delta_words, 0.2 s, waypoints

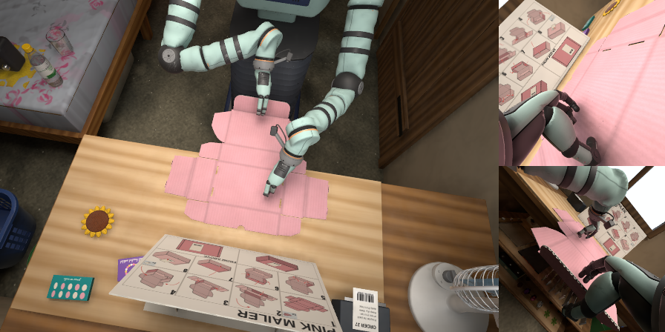R 82 811 560, -3 99 -14, -11 -14 -98, 52, tips 13 7 105, 18 72 105, 4 71 105. L 111 838 295, 0 100 0, 49 0 87, 34, tips 13 -8 92, 13 -71 93, 5 -37 62. Base. Camera 1600, 4 92 39, 100 -5 0

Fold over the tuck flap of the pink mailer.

R near 4 tipaway 9 ccw 1 tipright 1 close 1t500501500i500499500m500500500 L down 2 tipaway 0 open 2t500500500i500499501m500500500 B500500500
